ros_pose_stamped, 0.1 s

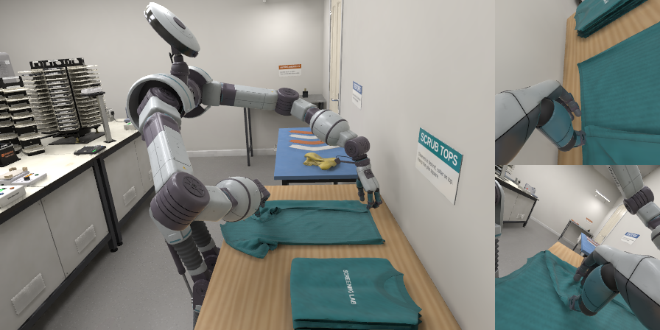R 332 -49 74, 1 36 -93, 3 93 36, 34, tips 21 31 154, 30 85 154, 6 85 154. L 810 23 69, 5 28 -96, -43 87 23, 34, tips 22 -31 153, 30 -85 155, 5 -85 154. Base. Camera 482 -1335 763, -13 93 -35, 99 12 -7
right_pose: {position: {x: 0.3324, y: -0.0486, z: 0.0743}, orientation: {x: 0.017, y: 0.983, z: 0.181, w: 0.001}}
right_gripper: {position: 0.0344}
right_thumb: {thumb_x: 0.0214, thumb_y: 0.0306, thumb_z: 0.1536}
right_index: {index_x: 0.0299, index_y: 0.0855, index_z: 0.1542}
right_middle: {middle_x: 0.0059, middle_y: 0.0853, middle_z: 0.1542}
left_pose: {position: {x: 0.8098, y: 0.0234, z: 0.0690}, orientation: {x: -0.215, y: 0.966, z: 0.130, w: 0.055}}
left_gripper: {position: 0.0337}
left_thumb: {thumb_x: 0.0217, thumb_y: -0.0312, thumb_z: 0.1531}
left_index: {index_x: 0.0297, index_y: -0.0852, index_z: 0.1548}
left_middle: {middle_x: 0.0054, middle_y: -0.0854, middle_z: 0.1541}
base: {forward: 0.0000, left: 0.0000, turn_left: 0.000}

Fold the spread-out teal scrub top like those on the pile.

right_pose: {position: {x: 0.3394, y: -0.0655, z: 0.1022}, orientation: {x: 0.027, y: 0.988, z: 0.152, w: 0.000}}
right_gripper: {position: 0.0346}
right_thumb: {thumb_x: 0.0209, thumb_y: 0.0299, thumb_z: 0.1538}
right_index: {index_x: 0.0296, index_y: 0.0858, index_z: 0.1551}
right_middle: {middle_x: 0.0059, middle_y: 0.0850, middle_z: 0.1541}
left_pose: {position: {x: 0.8003, y: 0.0267, z: 0.1027}, orientation: {x: -0.212, y: 0.972, z: 0.092, w: 0.043}}
left_thumb: {thumb_x: 0.0216, thumb_y: -0.0311, thumb_z: 0.1530}
left_index: {index_x: 0.0301, index_y: -0.0857, index_z: 0.1540}
base: {forward: -0.0001, left: 0.0000, turn_left: 0.000}
